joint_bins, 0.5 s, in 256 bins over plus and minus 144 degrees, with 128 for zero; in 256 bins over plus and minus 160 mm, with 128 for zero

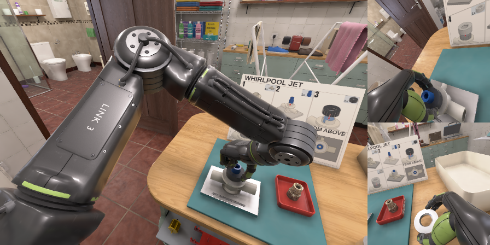R joints 73 92 -89 134 -137 26 -76, 422 -249 70, 25 70 -67, 94 -33 0, 53, tips 15 11 125, 24 79 125, 6 79 125, -10 42 56, -22 42 51. L joints 122 10 -117 104 94 -94 143, 446 75 105, 0 0 -100, -53 -85 0, 43, tips 14 -18 124, 24 -76 125, 6 -76 125, -10 -40 63, -21 -39 57. Torso joints 350. Base. Camera 97 44 488, 71 43 -56, 52 -85 0

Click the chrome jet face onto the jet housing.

128 128 128 128 128 128 128 101 128 128 128 128 128 128 128 128 128 128 128 128 128 128 128 130 137 128 139 114 140 108 73 128 126 128 128 130 128 128 129 128 128 127 124 128 128 125 127 128 128 128
